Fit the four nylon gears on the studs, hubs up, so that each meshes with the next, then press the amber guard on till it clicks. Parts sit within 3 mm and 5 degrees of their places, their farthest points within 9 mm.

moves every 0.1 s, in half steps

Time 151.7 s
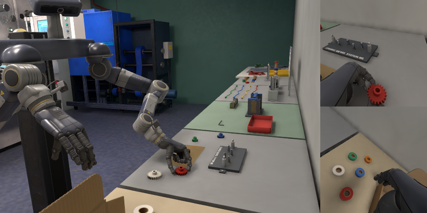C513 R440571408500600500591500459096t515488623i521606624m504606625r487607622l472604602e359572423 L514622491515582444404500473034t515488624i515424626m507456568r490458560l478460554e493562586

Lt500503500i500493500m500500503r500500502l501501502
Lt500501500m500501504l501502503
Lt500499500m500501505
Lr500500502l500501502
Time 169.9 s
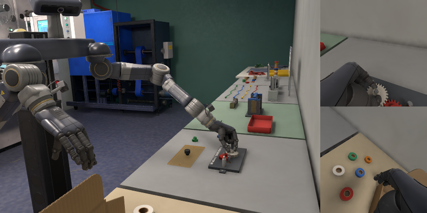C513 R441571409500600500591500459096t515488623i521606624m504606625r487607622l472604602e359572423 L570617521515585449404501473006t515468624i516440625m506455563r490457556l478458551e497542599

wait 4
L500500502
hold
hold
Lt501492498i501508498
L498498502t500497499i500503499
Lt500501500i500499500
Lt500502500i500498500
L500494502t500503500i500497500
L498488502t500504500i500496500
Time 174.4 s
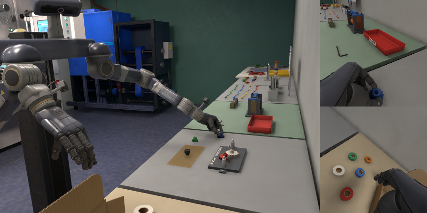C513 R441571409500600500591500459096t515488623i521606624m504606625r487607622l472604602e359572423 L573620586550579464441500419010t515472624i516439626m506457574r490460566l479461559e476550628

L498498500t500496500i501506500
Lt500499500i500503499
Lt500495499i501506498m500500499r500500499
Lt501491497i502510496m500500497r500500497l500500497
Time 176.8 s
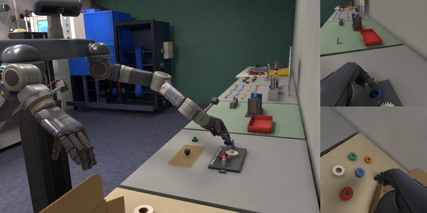C513 R440571409500600500591500459096t515488623i521606624m504606625r487607622l472604602e359572423 L569608532556579474458500409007t515471624i516443625m507455563r490457556l478458551e497550588

hold
hold
hold
L500498504
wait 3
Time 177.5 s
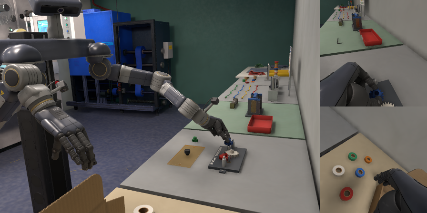C513 R441571409500600500591500459096t515488623i521606624m504606625r487607622l472604602e359572423 L569608532556579474458500409007t515471624i516443625m507455563r490457556l478458551e497550588

L498500502498498500500
L498504500498496502500
L500506500
L500506502
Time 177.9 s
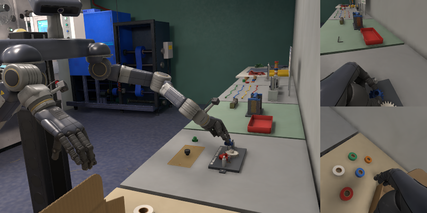C513 R441571409500600500591500459096t515488623i521606624m504606625r487607622l472604602e359572423 L569609532556579474459499409007t515471624i516443625m507455563r490457556l478458551e497551588

L498508502
L498508502
L498508502
L498508502
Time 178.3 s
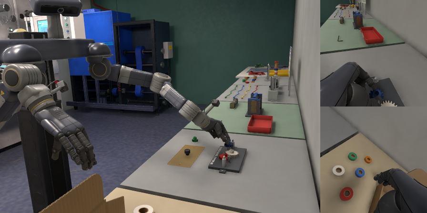C513 R441571409500600500591500459096t515488623i521606624m504606625r487607622l472604602e359572423 L569611532556579475460499409007t515471624i516443625m507455563r490457556l478458551e497552587

L500510502
L500510502
L498508502e500500496
L498508502e500498496
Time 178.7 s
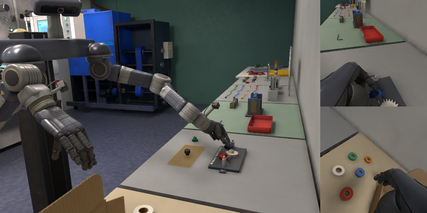C513 R441571409500600500591500459096t515488623i521606624m504606625r487607622l472604602e359572423 L569613532556579474459499409007t515471624i516443625m507455563r490457556l478458551e497553587

L500508502t502488497i502510497
L498510500
L498510502
L498510502
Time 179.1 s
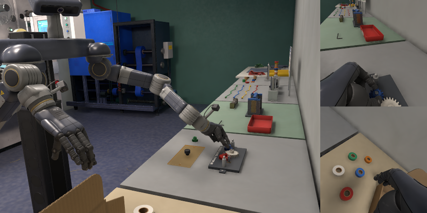C513 R440571409500600500591500459096t515488623i521606624m504606625r487607622l472604602e359572423 L569616532556579474459499409007t515470624i516442626m507455563r490457556l478458551e497553586

L500508502
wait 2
L500498502t501491498i501509497
Lt500497499i500503499
Lt500501500i500499500
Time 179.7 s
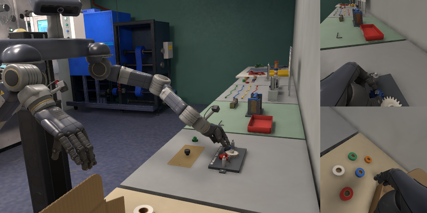C513 R441571409500600500591500459096t515488623i521606624m504606625r487607622l472604602e359572423 L569617532556579475459499409008t515471624i516441626m507455563r490457556l478458551e496554586

L498496502t500502500i500498500
L498494502t500503500i500497500
L498488504t501504500i500496500
L493476511500502500500t500511500i499486500m500501505r500500503l500502504
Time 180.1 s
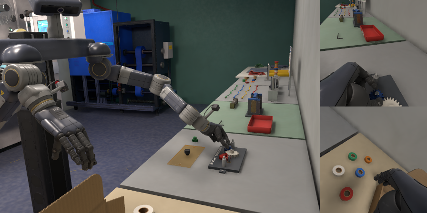C513 R441571409500600500591500459096t515488623i521606624m504606625r487607622l472604602e359572423 L569615532556579475459499409014t516475624i516437626m507455563r490457556l478458551e497554586

L483466524500506500500t500509500i499486500m500501504r500501504l500501503
L466466551500514500500t499505500m500501507r500502507l501502506e490476575
L450474573502520502500m500500506r500501504l501501503e474474606
L440486588502524502500m500500506r500500504l500500503e457478618
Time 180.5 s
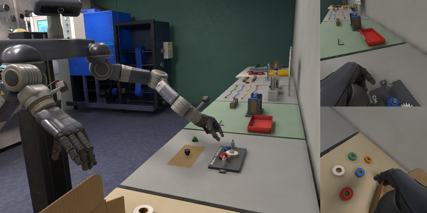C513 R440571409500600500591500459096t515488623i521606624m504606625r487607622l472604602e359572423 L561609544552580469449500414027t515482624i515425626m507456571r490459562l479461556e494549602

L437496594502526502500r500500502l500500502e440478620
L435502595502526502500r500500502e427474617
L433506593502526502500m500500501r500500502
L436510589502526502500r500500502l500500501e396494599
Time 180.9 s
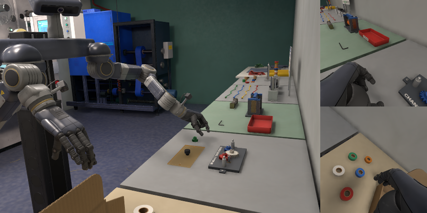C513 R441571409500600500591500459096t515488623i521606624m504606625r487607622l472604602e359572423 L546610564544581461433500426027t515482624i515424626m507456574r490459565l478460558e478544628

L440512584502524502500r500501501
L450514571502516502500
L462514552500510500500l501500501
L479510530
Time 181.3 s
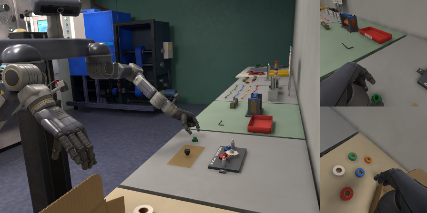C513 R440571409500600500591500459096t515488623i521606624m504606625r487607622l472604602e359572423 L537613577538582457425500434027t515482624i515424626m507456574r490460566l479461559e459543642

L490506515
hold
hold
hold
L502510496t500495500i500507499e513500495
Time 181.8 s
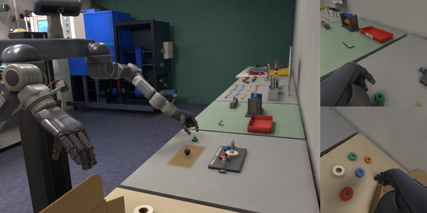C513 R441571409500600500591500459096t515488623i521606624m504606625r487607622l472604602e359572423 L536613578538582457425500434027t515482624i515424626m507456574r490460566l479460560e456543643

L507522493e517512490
L507526491502498502500t500495500i500506500e513524489
L503524492t500496500i500504500e509524489
L500518496t500496500i500504500e505516492
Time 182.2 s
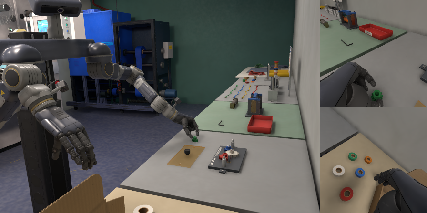C513 R441571409500600500591500459096t515488623i521606624m504606625r487607622l472604602e359572423 L538618576538582458426500433018t515476624i515431625m507456574r490460566l479460560e459546640

L500512500t500496500i500505500e502510496
Lt500496500i500504500e502504498
Lt500496500i500505500
Lt500495500i500505500
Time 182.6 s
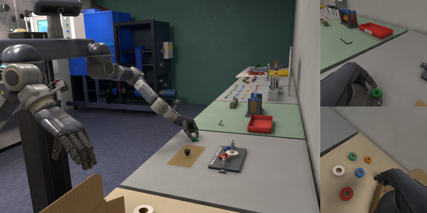C513 R441571409500600500591500459096t515488623i521606624m504606625r487607622l472604602e359572423 L538620576538582458426500433010t515472624i515437625m507456574r490460566l479460560e460548640

L498500502t500496500i500505500
Lt500498500
Lt500496499i501504499
Lt500492497i501508497m500500497r500499498l500500498
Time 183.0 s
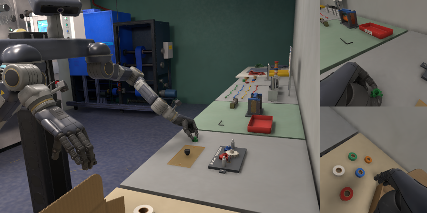C513 R441571409500600500591500459096t515488623i521606624m504606625r487607622l472604602e359572423 L538620576538582458426500433007t515470625i515440626m507456574r490460566l479460560e459548640

Lt501488496i502511496r500500497
Lm500500497r500500497l501500497
Lt501488497i502511497m500500497r500500497
L500496498m500500497r500500497l501500498
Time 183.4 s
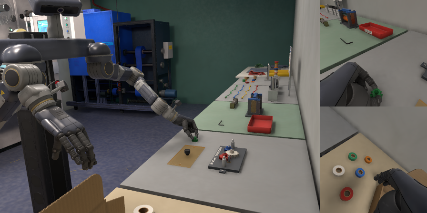C513 R441571409500600500591500459096t515488623i521606624m504606625r487607622l472604602e359572423 L538620576538582458426500433006t515469624i516440625m507456570r490460562l479460557e459548640

L500490496m500500497r500500497l500500498
L504480482500502500500
L512468461500504498500m500500497r500500497l500500498
L523462438500508500500e551484476
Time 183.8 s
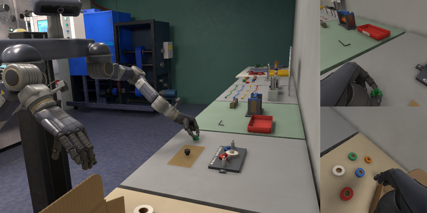C513 R441571409500600500591500459096t515488623i521606624m504606625r487607622l472604602e359572423 L539616572538582457425500434006t515468624i516440626m507456567r490460560l479460554e463547639

L531462417500514500500t502489497m500500497r500499498l500499498e569478461
L535466403500518500500e574482450
L535472399500520500500m500499498r499499499l500499498e571486444
L535474399500520500500e565490439
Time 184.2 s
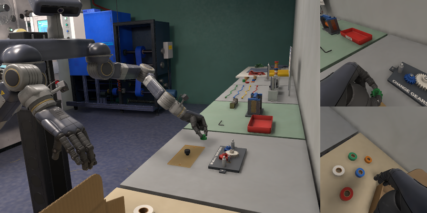C513 R441571409500600500591500459096t515488623i521606624m504606625r487607622l472604602e359572423 L546610555532582454418500442006t515469624i516440626m507456564r491459558l479459552e478543628

L536478397500520500500m500499498r499499499l500499499e562490434
L538482398500522500500e558490428
L538486396500522498500e553490425
L538492396498520498500r500499499e547496421
